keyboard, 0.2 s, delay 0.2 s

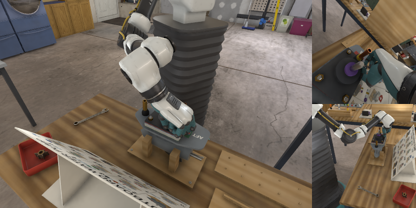R 63 373 351, 0 100 1, 94 1 -34, 0, tips 17 37 105, 18 59 107, 6 43 69, -9 40 61, -21 40 55. Base. Camera 562, 1 61 79, 100 -1 0

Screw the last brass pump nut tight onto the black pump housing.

> d1 q18 z4 thumb 0 -1 0 index 0 1 0
